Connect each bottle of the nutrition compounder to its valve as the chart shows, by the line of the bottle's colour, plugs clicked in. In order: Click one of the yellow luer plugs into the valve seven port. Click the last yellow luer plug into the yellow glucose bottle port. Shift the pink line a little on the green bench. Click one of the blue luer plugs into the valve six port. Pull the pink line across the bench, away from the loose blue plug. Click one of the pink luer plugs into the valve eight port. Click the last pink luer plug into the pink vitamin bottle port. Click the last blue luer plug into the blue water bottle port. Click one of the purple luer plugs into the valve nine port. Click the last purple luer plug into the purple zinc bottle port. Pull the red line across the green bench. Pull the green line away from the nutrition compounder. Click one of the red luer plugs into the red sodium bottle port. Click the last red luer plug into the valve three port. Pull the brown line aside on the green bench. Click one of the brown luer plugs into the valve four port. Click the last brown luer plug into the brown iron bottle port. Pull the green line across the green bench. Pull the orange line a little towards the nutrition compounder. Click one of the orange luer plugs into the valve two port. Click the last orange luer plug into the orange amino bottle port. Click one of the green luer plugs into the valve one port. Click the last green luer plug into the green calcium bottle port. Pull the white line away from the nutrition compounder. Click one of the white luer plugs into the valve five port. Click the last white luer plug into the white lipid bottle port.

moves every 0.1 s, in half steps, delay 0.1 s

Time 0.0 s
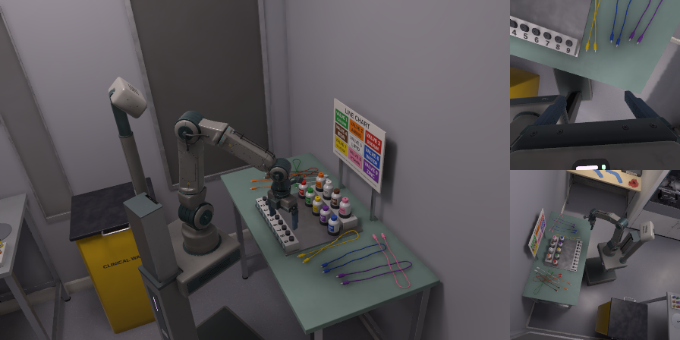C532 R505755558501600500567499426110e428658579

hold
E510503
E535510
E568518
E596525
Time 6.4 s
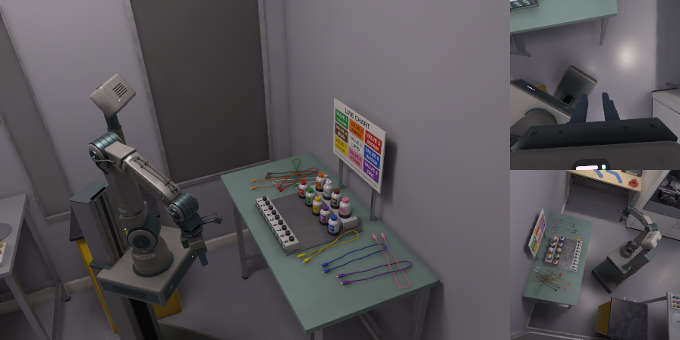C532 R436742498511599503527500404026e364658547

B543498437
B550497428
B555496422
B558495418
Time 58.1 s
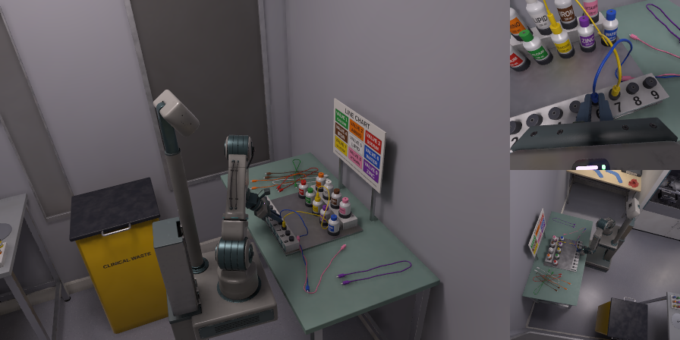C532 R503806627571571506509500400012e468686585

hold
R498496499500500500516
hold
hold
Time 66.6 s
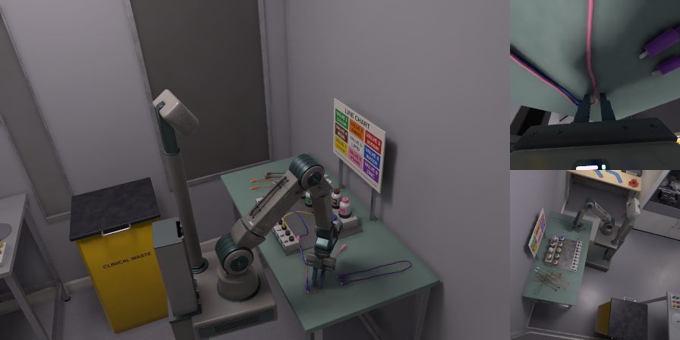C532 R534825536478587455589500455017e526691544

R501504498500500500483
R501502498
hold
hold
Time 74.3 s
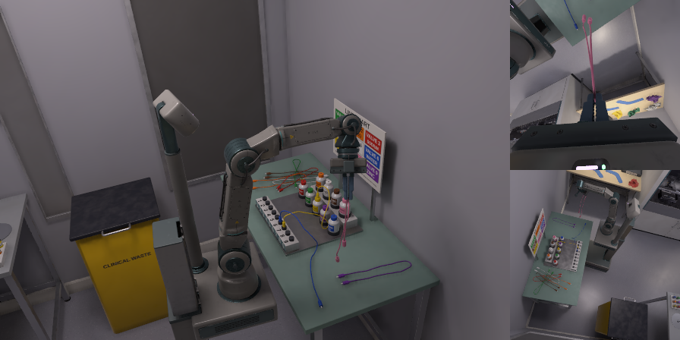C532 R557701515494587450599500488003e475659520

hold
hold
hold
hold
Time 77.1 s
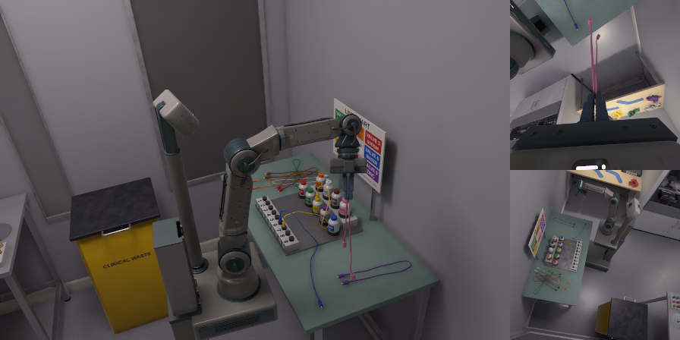C532 R557701515494587450599500488003e475659520

hold
hold
hold
hold
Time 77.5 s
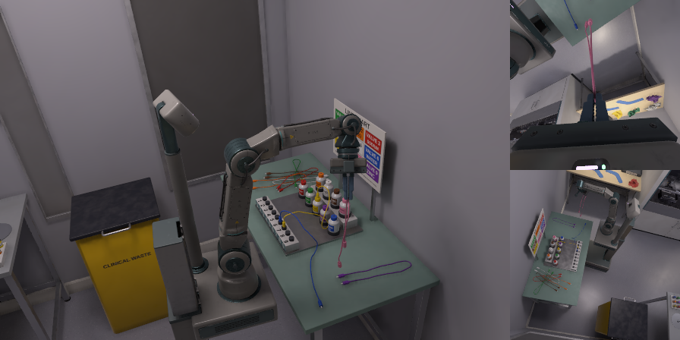C532 R557701515494587450599500488003e475659520

hold
hold
hold
hold
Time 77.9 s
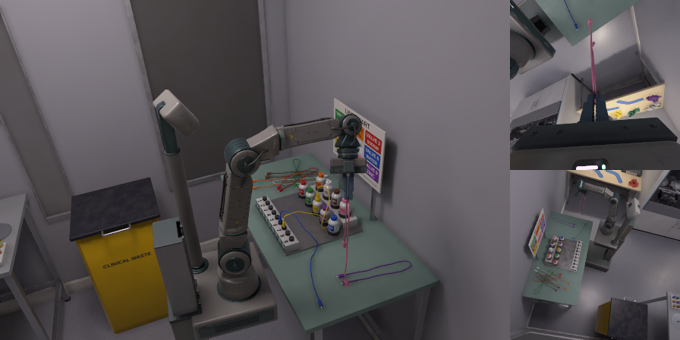C532 R557701515494587450599500488003e475659520

hold
hold
hold
hold
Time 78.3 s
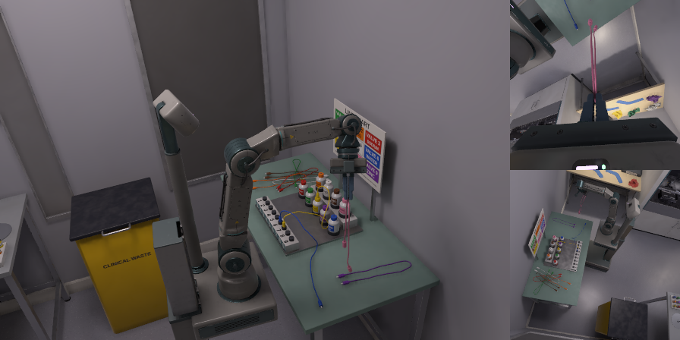C532 R557701515494587450599500488003e475659520

hold
R494508517502494501500
R488520539502486501500
R480532564502478501500
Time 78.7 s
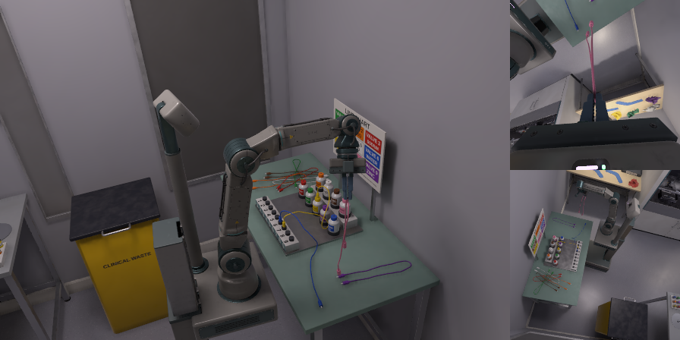C532 R556703517495587451600501491003e475659521

R473540583504472502500
R469546591503468504500
R468548593503466504500
R469548594505466503500
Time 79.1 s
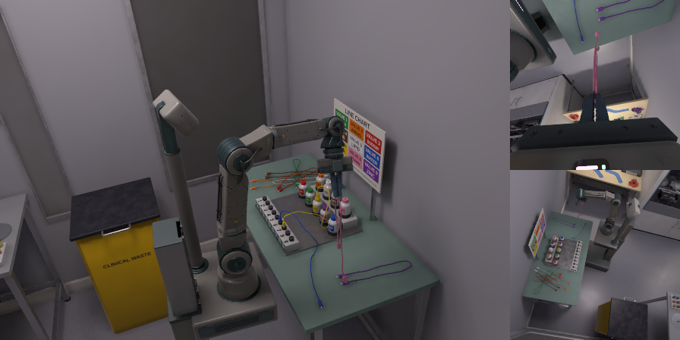C532 R550713536505588452599502515003e469658522

R470548592505468503500
R473548591505468503500
R479552588505466503500
R499562575505466503500
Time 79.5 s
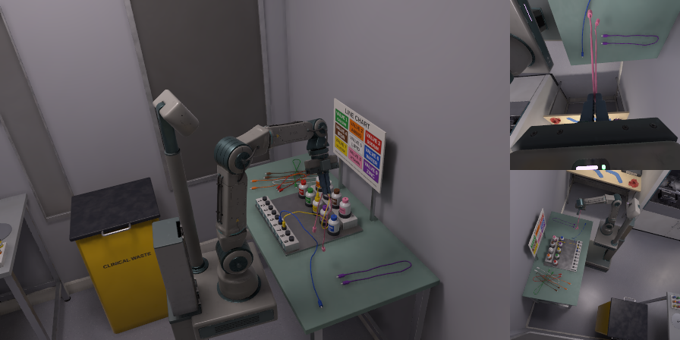C532 R545721553513589456594503535003e469658524

R521574557503466504500
R546584538503466504500
R559590529505466503500
R562588524506466501500
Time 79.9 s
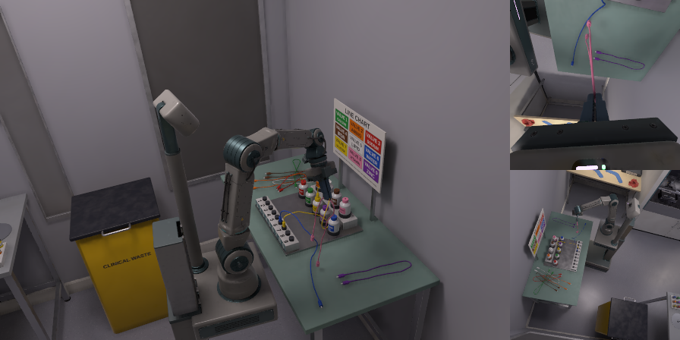C532 R552740565522591463581504559003e478660528

R563586522505468503500
R563584522504468502500
R563584522504468502500e569524509
R563582522504468502500
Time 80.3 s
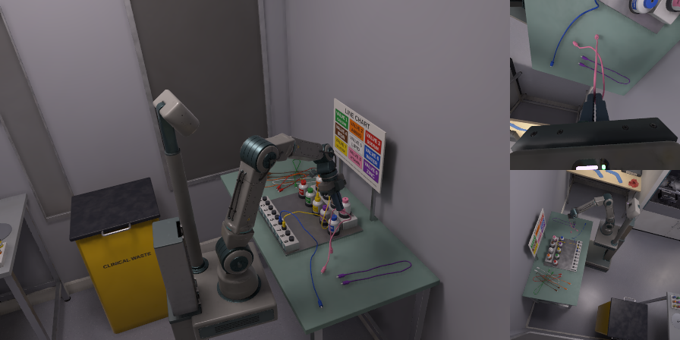C532 R563755569527592470567504574003e488663531

R566580524506468501500
R572580526506466501500
R575580528504466502500
R575580528504466502500
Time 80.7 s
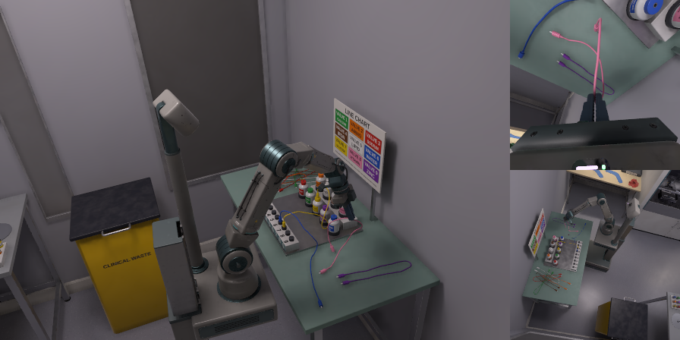C532 R577772574531593480548503588003e503670534

R574578527504468502500
R572574526504468500500
R573574524504470500500
R573574524504476502500
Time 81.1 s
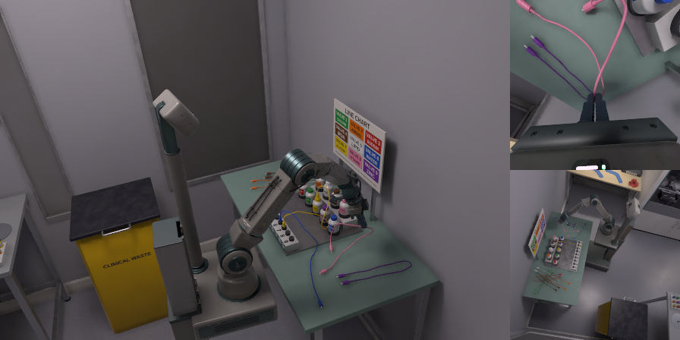C532 R592788580533594489526502596003e519681536

R573574524502484501500
R570576525
R568578524501498498500
R571580524
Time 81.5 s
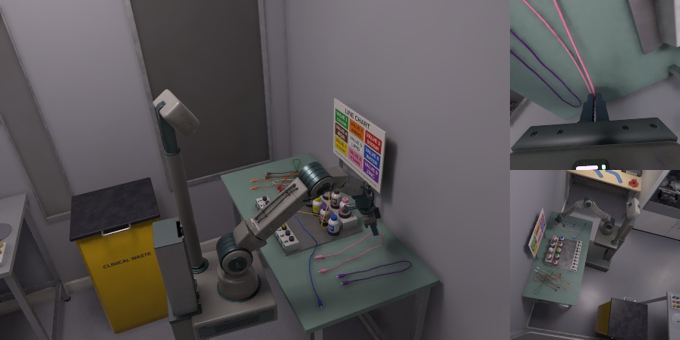C532 R606804586533594494517501599003e533696539

R572580522
R560570518
R545552513
R525526508
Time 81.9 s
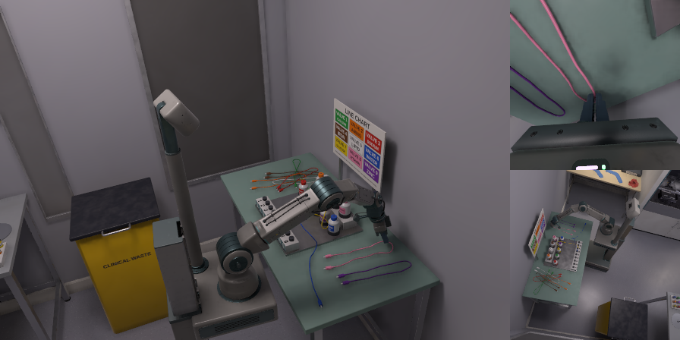C532 R618820590533594494517501599003e542715545

R511508501501500498500
hold
hold
hold
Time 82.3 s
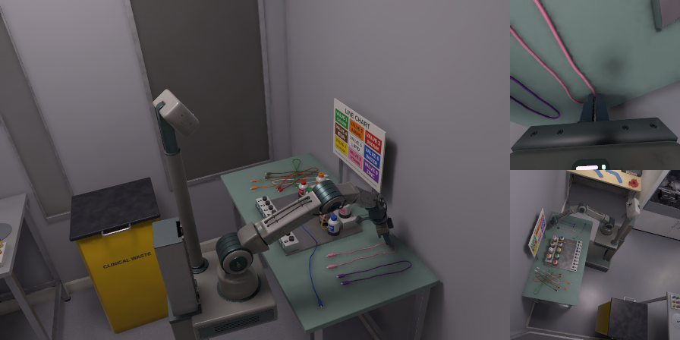C532 R621822591534594494517500599003e544720546

hold
R500500500500500500525
hold
hold
hold
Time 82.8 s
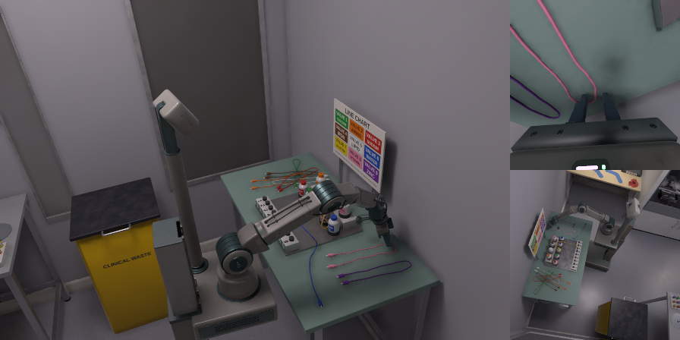C532 R621822591534594494517500599028e544720546

hold
R496492498
R493478501
R486460502
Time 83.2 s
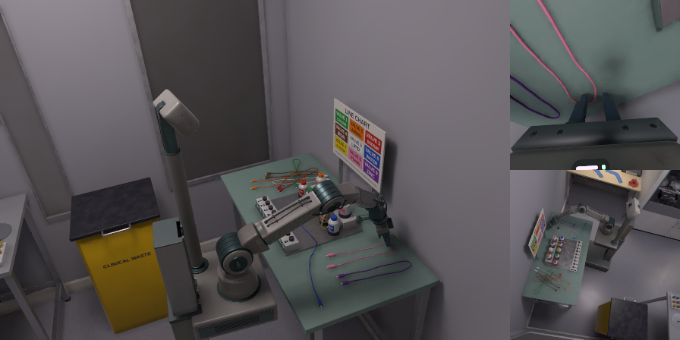C532 R620822591534594494517500599028e544720546

R479444503500500500497
R477440502498508504500
R477448498497520510500
R475464492496532513500
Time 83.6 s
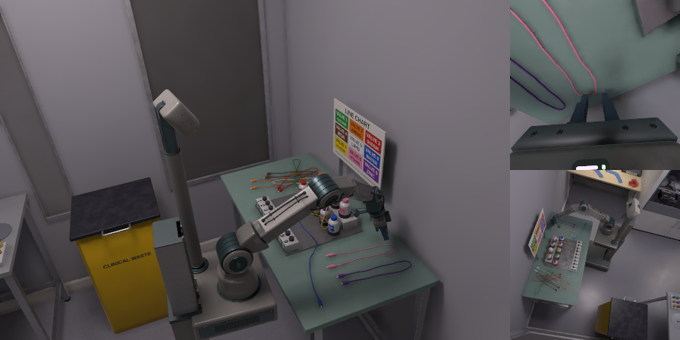C532 R617811591533594493519500598025e540712545

R469474485496536513500
R462480482494538513500
R457484479493538510500
R454486480491538509500
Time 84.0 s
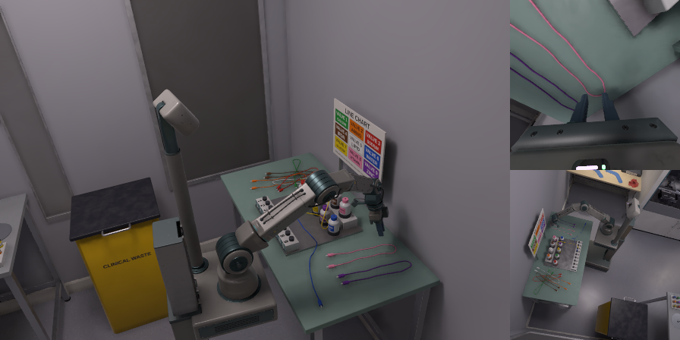C532 R610805588521596484541506591025e539709547

R451488478492538507500
R451490478490538506500
R448492479491538505500
R447494481491538505500
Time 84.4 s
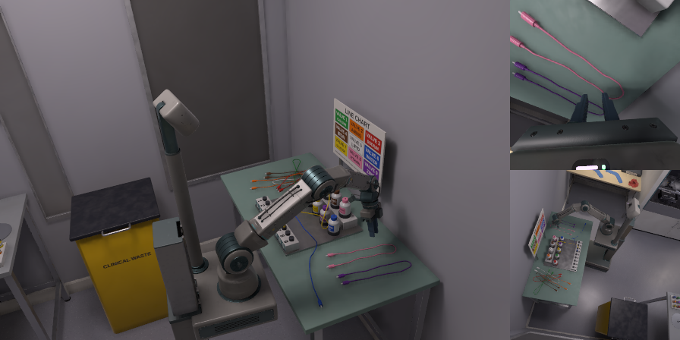C532 R601803584511596474564513576025e536705548

R449494482491538505500
R450496484490538502500
R452498485490538502500
R454496489490538502500
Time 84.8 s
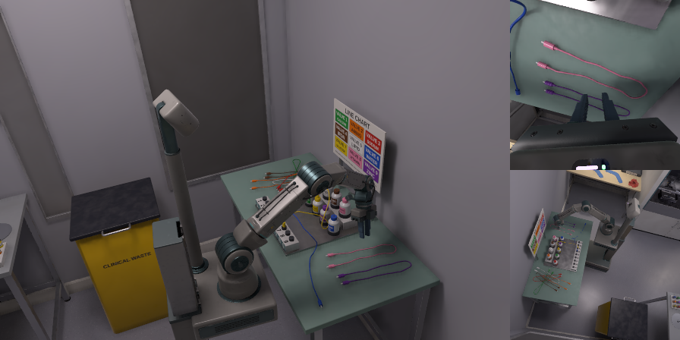C532 R590802581500594467582519555025e533702550

R456496490490538502500
R460498491491538500500
R462500495489538499500
R467500495488540501500
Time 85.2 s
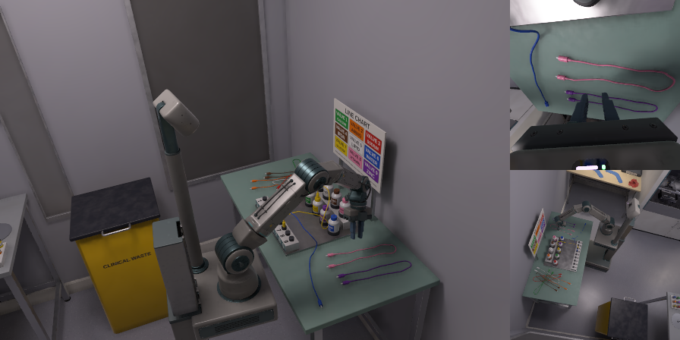C532 R581801579490592462593522529025e530700552

R470500498490538502500
R471500499491538500500
R474500498489538499500
R478500500488538501500
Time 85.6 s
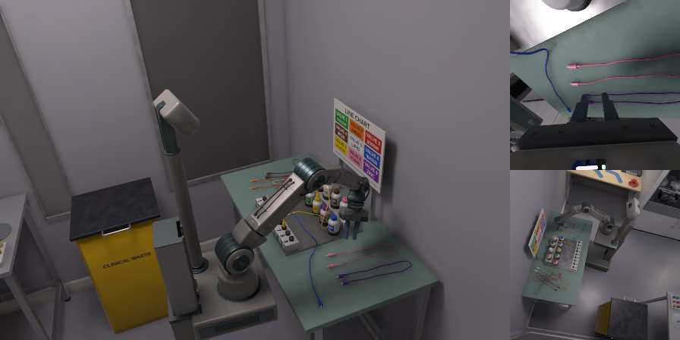C532 R573801578478589460597523497025e530701555

R480502504490538502500
R483502503490538502500
R485502504488538501500
R487502505488538503500
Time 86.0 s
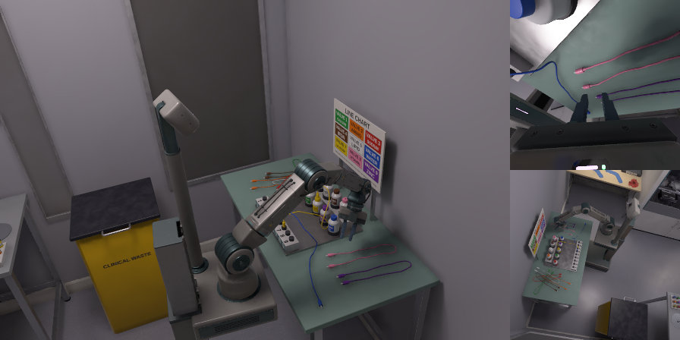C532 R570801579467586461593523472025e531703556

R488502505488538503500
R491504505488538501500
R491504505488536501500
R494504504488536503500
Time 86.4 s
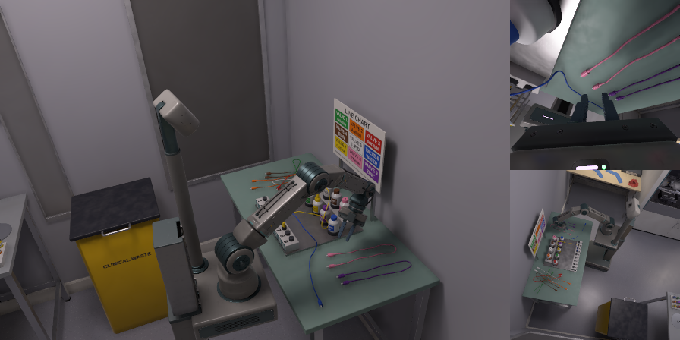C532 R567802580456582464582520446025e533707557

R496506505488538503500
R496508505488538503500
R496506505488536503500
R498506504487536505500
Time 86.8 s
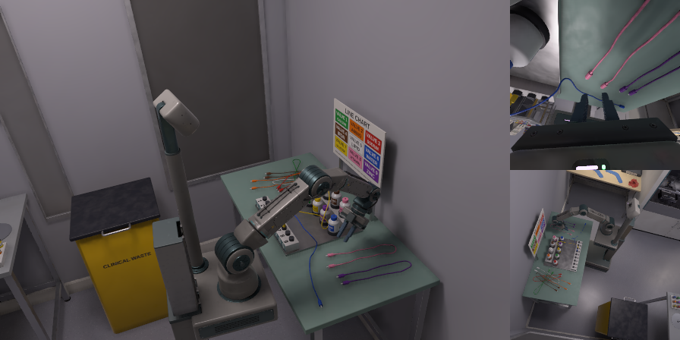C532 R566803581446578470564516425025e535711558

R498508504485536504500
R498510504485536504500
R498510504485536504500
R499510502486534502500
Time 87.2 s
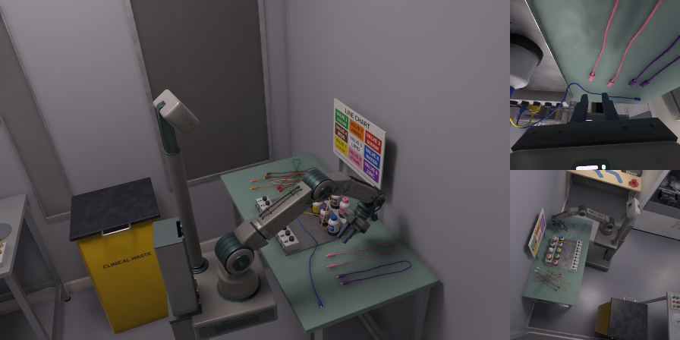C532 R566805582437574477542508410025e537716557

R500510500488530503500
R500516500490522502500
R500528500
R500530500
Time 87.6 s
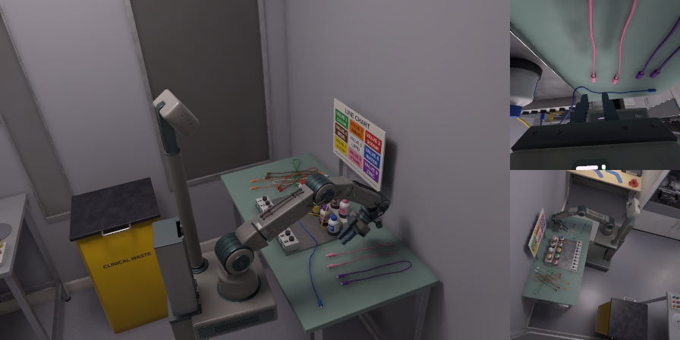C532 R566807582431571485522501402025e539720557

R500522500
R500512500
hold
hold
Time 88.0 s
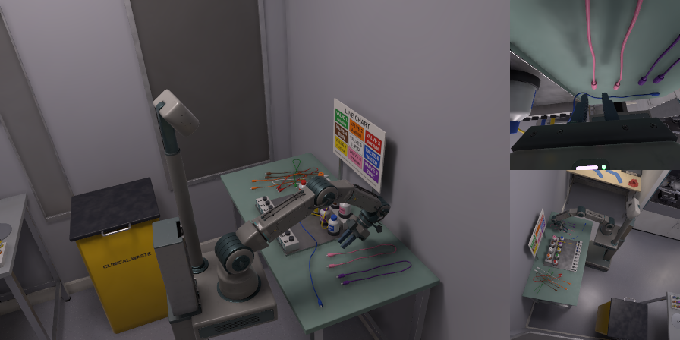C532 R566812582431571485521500402025e540723557

hold
hold
hold
hold
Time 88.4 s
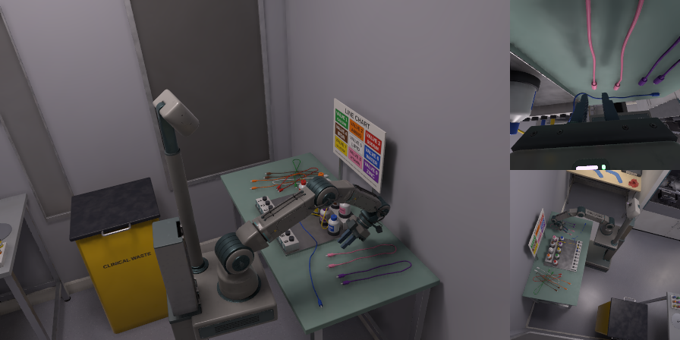C532 R566812582431571485521500402025e540723557

hold
hold
hold
hold
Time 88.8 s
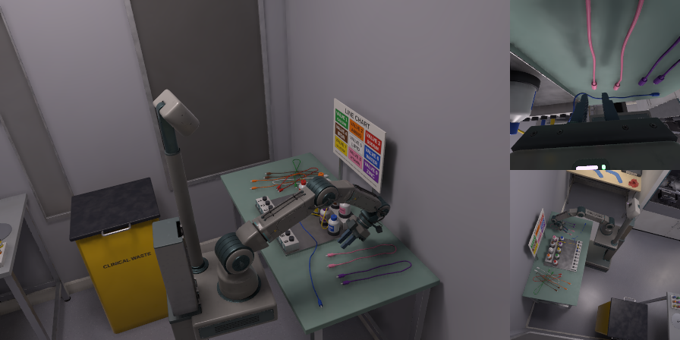C532 R566812582431571485521500402025e540723557

hold
hold
hold
hold
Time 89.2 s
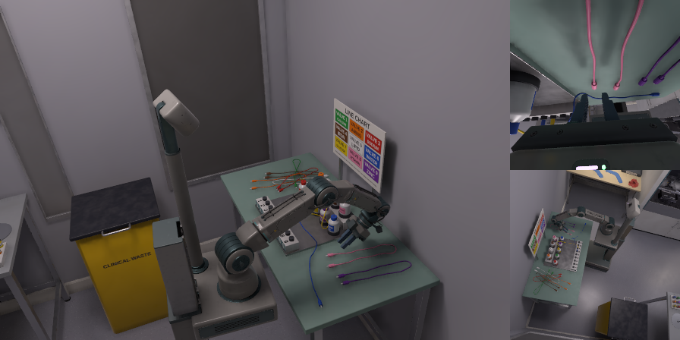C532 R566812582431571485521500402025e540723557

hold
hold
hold
hold
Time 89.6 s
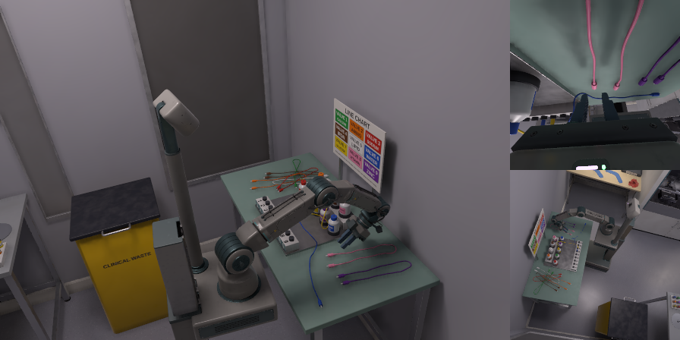C532 R566812582431571485521500402025e540723557

hold
hold
hold
hold
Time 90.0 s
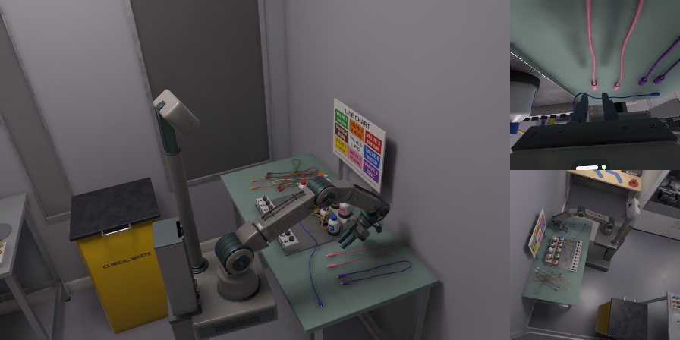C532 R566812582431571485521500402025e540723557

hold
R473520496500504500500
R449538491500508500500
R443542490
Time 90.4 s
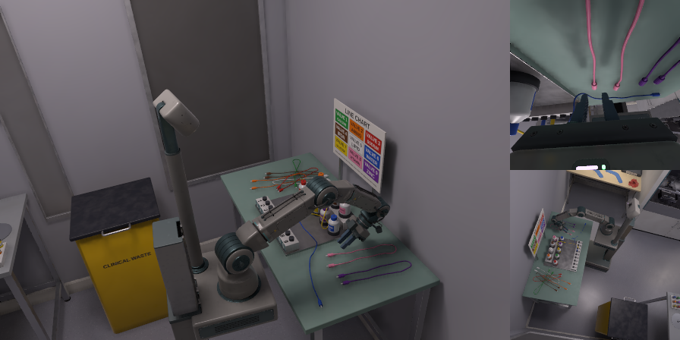C532 R562815582431571486519500402025e540721557

R458534491500504500500
R476530495
R490526497
R496520500
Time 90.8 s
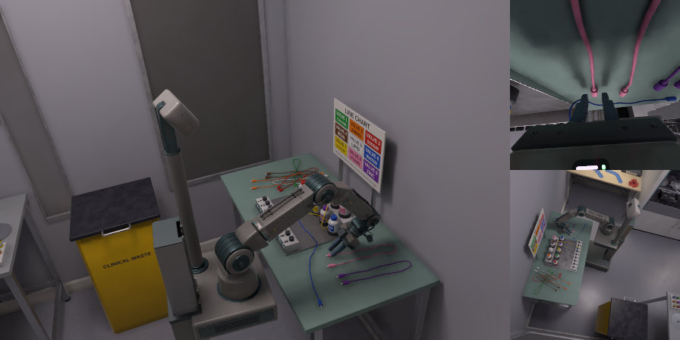C532 R555822580430571488517500401025e539720557

R500512500500500500491
R500506500
hold
hold
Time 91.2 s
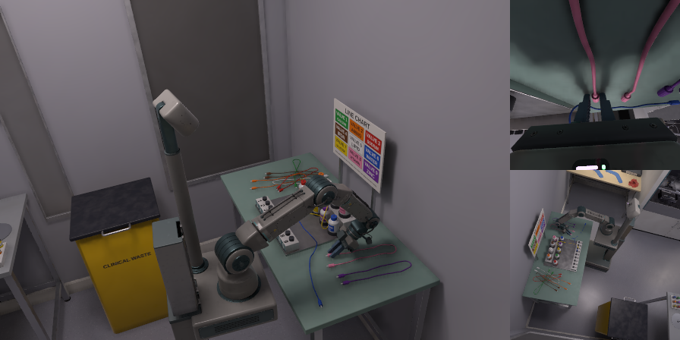C532 R554824581430571488517500401017e540721557

hold
hold
R499506497500500500483
R499504497
